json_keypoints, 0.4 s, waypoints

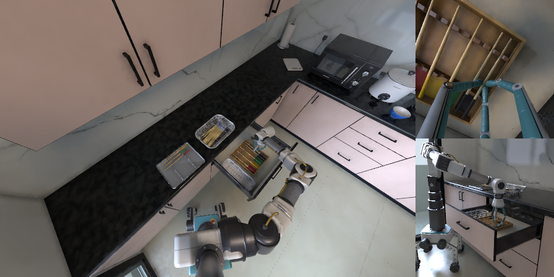R 603 -508 29, 0 0 -100, 61 -79 0, 4, tips 0 -10 199, 5 5 199, -5 5 198. Base. Camera 125 -18 1161, 49 -5 -87, -12 -99 -1
{"arm": {"points": [603.3, -507.3, 148.8, 595.3, -498.3, 28.8, 610.0, -517.2, 28.8], "thumb": [0.0, -10.4, 199.1], "index": [5.4, 4.9, 198.6], "middle": [-5.4, 5.0, 198.3]}, "base": [0.0, 0.0, 0.000]}

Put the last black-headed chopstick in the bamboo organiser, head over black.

{"arm": {"points": [602.7, -507.1, 148.0, 594.1, -497.3, 28.0, 609.9, -517.6, 28.0], "thumb": [0.0, -11.9, 199.0], "index": [6.6, 5.3, 198.4], "middle": [-6.4, 5.4, 198.3]}, "base": [0.1, 0.0, 0.000]}
